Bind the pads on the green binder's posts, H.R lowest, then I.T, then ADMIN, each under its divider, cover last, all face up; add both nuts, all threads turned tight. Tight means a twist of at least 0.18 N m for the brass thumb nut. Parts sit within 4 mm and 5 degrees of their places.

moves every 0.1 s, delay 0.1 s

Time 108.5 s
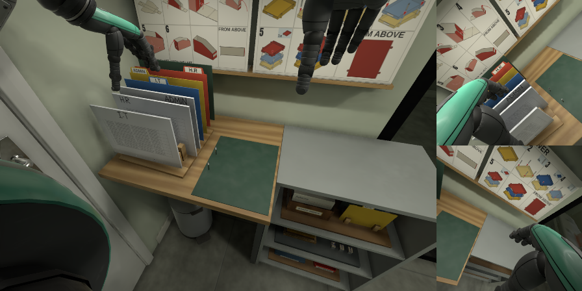C542 R530530324500600500549500587096t515488623i521606624m504606625r487607622l472604602e585498250 L450544360500600499450499413096t515512623i521394624m504394625r487393622l472396602e388547296 E530538

hold
L500502497499502500500
L502512489494509502500
L504526476488521503500e498506495
L504535464483532502500e497510491
L502534457482537499500e497513489
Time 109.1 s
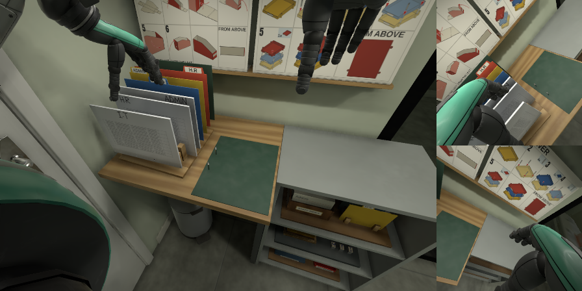C542 R530530324500600500549500587096t515488623i521606624m504606625r487607622l472604602e585498250 L451553351495599485430486430096t515512623i521394624m504394625r487393622l472396602e387550294 E530538

L500526460484534496500e497510490
R500500499 L499517471489524496500e498507493
L500507486494512498500
hold
L500500499
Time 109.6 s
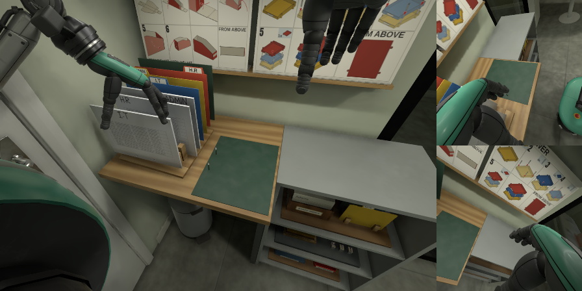C542 R530530324500600500549500587096t515488623i521606624m504606625r487607622l472604602e585498250 L451560339492596472410481462096t515512623i521394624m504394625r487393622l472396602e387554291 E530538

hold
hold
L500502500500501499500
L501509499499503497500
L503521498497506493500
L505533496495510488500e500520487
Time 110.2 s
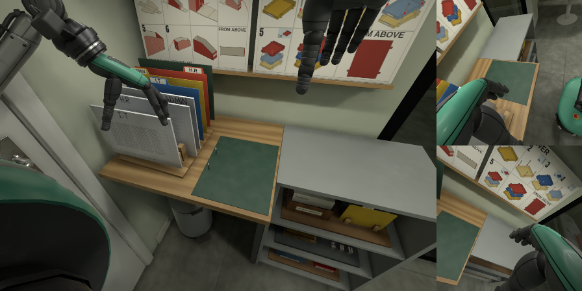C542 R530530324500600500549500587096t515488623i521606624m504606625r487607622l472604602e585498250 L451562338493596471409482464096t515512623i521394624m504394625r487393622l472396602e387555291 E530538

L506545492494512484500e500526480
L508554488494512479500e502532473
L510561483495511475500e504536466
L513566477497509471500e506537459
L516569471500504469500e509536451
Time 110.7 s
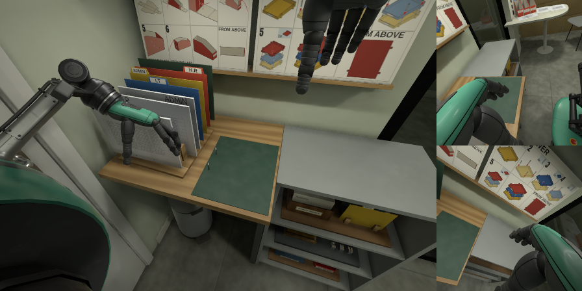C542 R530530324500600500549500587096t515488623i521606624m504606625r487607622l472604602e585498250 L456589332520590461402514484096t515512623i521394624m504394625r487393622l472396602e388573275 E530538

L518569467502498468500e512533445
L518566463503493470500e515527442
L518563460505488474500e517521440
L519557459506483478500e519514440
L518551460506481483500e521508443
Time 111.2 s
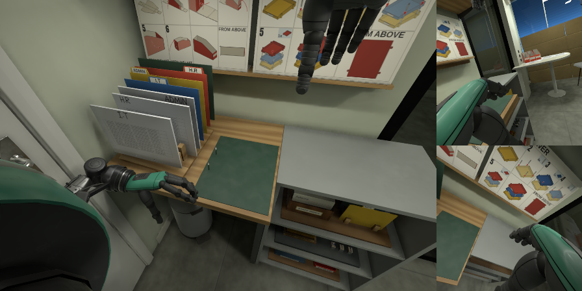C542 R530530324500600500549500587096t515488623i521606624m504606625r487607622l472604602e585498250 L466619316562572467421558479096t515512623i521394624m504394625r487393622l472396602e394584252 E530538

L517544462505480489500e521503448
L514538465504481493500e520499455
L512531470504484497500e518497463
L509522477503488499500e515496473
L506515484501492500500e510497482
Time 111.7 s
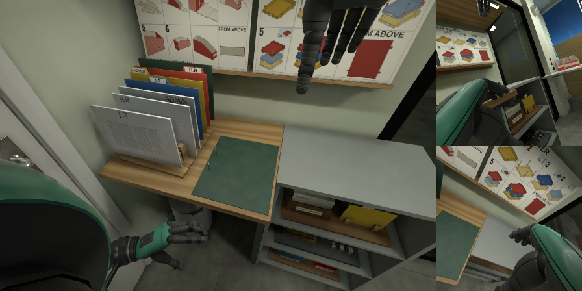C542 R530530324500600500549500587096t515488623i521606624m504606625r487607622l472604602e585497250 L475641297581559500445574461096t515512623i521394624m504394625r487393622l472396602e406586225 E530538

L503508491500495500500e505498490
hold
hold
hold
L500499500
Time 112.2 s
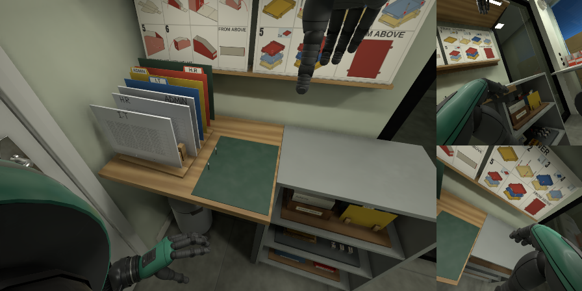C542 R530530324500600500549500587096t515488623i521606624m504606625r487607622l472604602e585498250 L477644294580559505448574458096t515512623i521394624m504394625r487393622l472396602e407585222 E530538

hold
hold
L500499500
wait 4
Ri501500500m501500500r500484501l500495502
Ri502500500r500456492l502471507
Ri502500500m502500500r502439465l506443491
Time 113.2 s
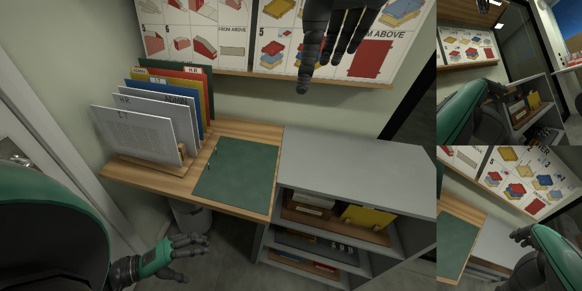C542 R530530324500600500549500587096t515488623i522605624m505606625r487585622l472594607e585498250 L477644294580559505448574458096t515512623i521394624m504394625r487393622l472396602e407585222 E530538

Rr503454448l507443463
Rl504469455
Rl500493468
Rl500500490
R501500500t500501500i500495501m500498500r500501496l501500496
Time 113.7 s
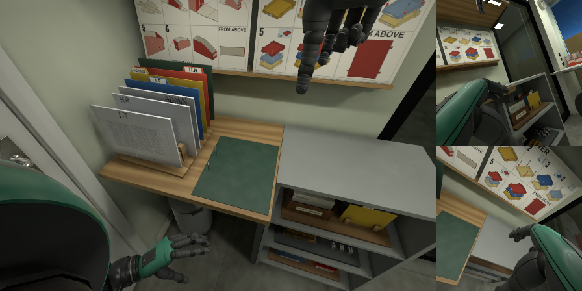C542 R530530324500600500549500587096t515488623i523606624m506606625r490539570l478539562e585498250 L477644294580559505448574458096t515512623i521394624m504394625r487393622l472396602e407585222 E530538

R517504499502505498500t500507501i500490501m500493500r500501496
R537510497504511495500t500511501i500486501m500488500
R550513496506515493500t500515501i501488500m500488500
R552514496506516492500t500512500i501489500m500488500
R552514496506516492500t500512500i500489500m500488500
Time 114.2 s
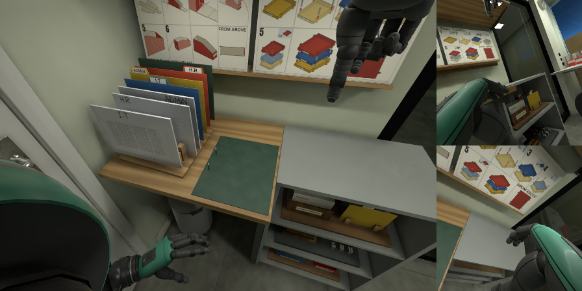C542 R548535323509599506564490577071t515504624i524587626m506591625r490540566l479539560e592499245 L477644294580559505448574458096t515512623i521394624m504394625r487393622l472396602e407585222 E530538

R551514497505515492500t500513500i500488500m500488500
R551514497505515493500t500513500i500488500m500488500
R551515497505516493500t500511500i500488500m500488500
R551515497506516492500t500509500i500487500m500488500
R551514497506516492500t500509500i500489500m500488500
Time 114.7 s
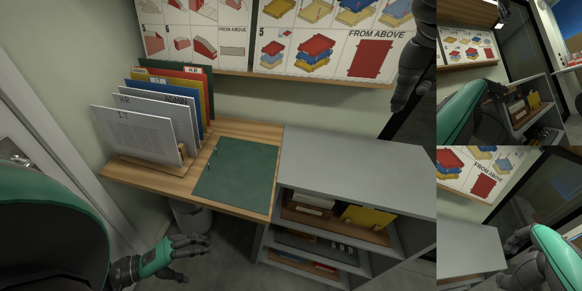C542 R575542322524596511579474555034t515521624i524568626m506572625r490540566l479539560e600503237 L477644294580559505448574458096t515512623i521394624m504394625r487393622l472396602e407585222 E530538

R551514497506515492500t500510500m500489500
R551514497506515492500t500509500m500495500
R551514497506516492500t500504500m500497500
R550514497506516493500t500500499i500499500
R535510498504511495500t500506498i499496499m500495499r500500499l500501498
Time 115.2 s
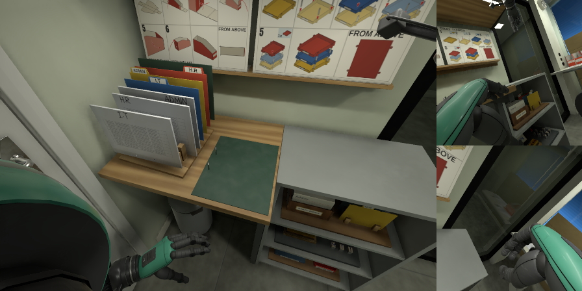C542 R599548320538592513586460531015t515531625i524561626m506562626r490540566l479539560e605506234 L477644294580559505448574458096t515512623i521394624m504394625r487393622l472396602e407585222 E530538

R515504499t500502500i500500499m500499500r499500500l500500499
Ri500501500r499500500
Rr500500501l500500501
hold
hold
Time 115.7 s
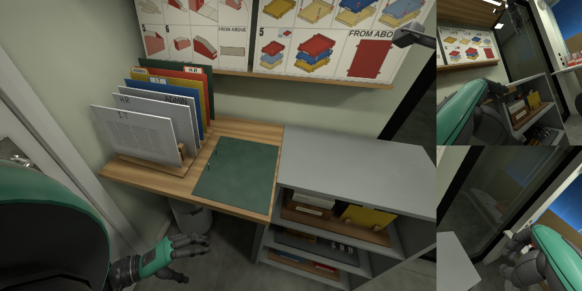C542 R606550320542590512587456524013t515533624i524561625m506560625r490540567l478539560e606508233 L477644294580559505448574458096t515512623i521394624m504394625r487393622l472396602e407585222 E530538

B500501501
B501503508
B502506518
B504510529
B505515539
B506519549
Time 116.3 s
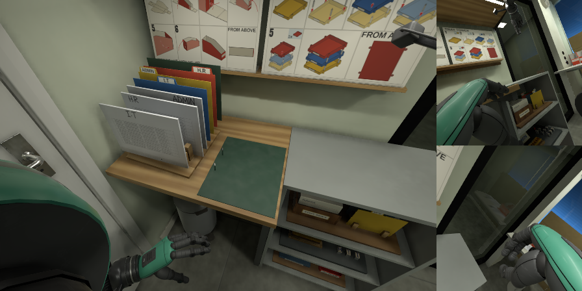C542 R606550320542590512587456524013t515533624i524561625m506561626r490540567l478539560e605508234 L476644294580559505448574458096t515512623i521394624m504394625r487393622l472396602e407585222 E530538

B507522558
B508524565
B508526572
B508528578
B509530582
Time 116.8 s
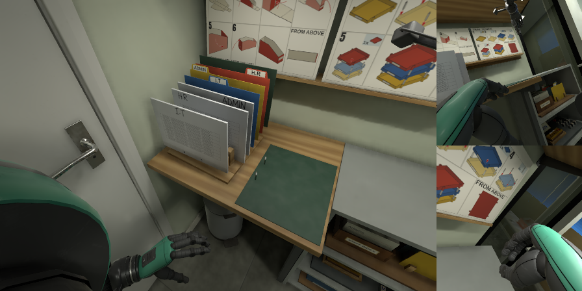C542 R606550320542590512587456524013t515533624i524561625m506561626r490540567l478539560e604508238 L476644294580559505448574458096t515512623i521394624m504394625r487393622l472396602e406585220 E530538

B509532584
B509532585
B509532584
B509530582
B508529579
